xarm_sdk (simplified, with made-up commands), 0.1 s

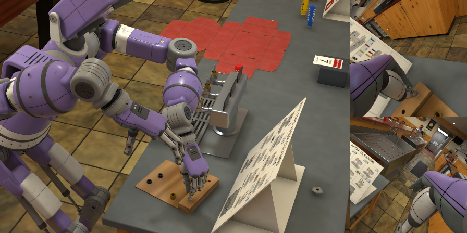R 523 -453 424, 12 7 -99, 98 12 12, 96, tips 15 -12 123, 21 106 124, 4 106 125, -13 107 122. L 538 -152 70, 0 0 -100, -80 60 0, 0, tips 15 -39 125, 16 -57 126, 7 -44 69, -10 -41 61. Base. Camera 846 -1417 1212, -23 79 -56, 95 30 4
right.set_servo_cartesian([522.6, -452.7, 424.3, 172.9, -3.2, 97.6])
right.set_gripper_position(850)
right.move_thumb(15.0, -12.1, 123.1)
right.move_index(21.1, 105.7, 124.2)
right.move_middle(4.0, 106.4, 125.3)
right.move_ring(-12.5, 106.7, 121.6)
left.set_servo_cartesian([537.8, -151.5, 69.7, 179.9, -0.2, -127.2])
left.set_gripper_position(0)
left.move_thumb(14.8, -38.7, 124.8)
left.move_index(16.2, -57.2, 125.6)
left.move_middle(6.8, -43.9, 69.1)
left.move_ring(-10.1, -41.3, 60.9)
base.move(0.0, 0.0, 0.0)

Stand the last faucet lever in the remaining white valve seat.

right.set_servo_cartesian([522.7, -452.9, 424.1, 172.9, -3.2, 97.6])
left.set_servo_cartesian([537.8, -151.5, 77.7, 179.9, -0.2, -127.2])
left.set_gripper_position(4)
left.move_thumb(15.2, -43.9, 123.4)
left.move_index(16.9, -52.3, 123.7)
left.move_middle(6.7, -43.9, 68.9)
left.move_ring(-10.1, -41.4, 61.5)
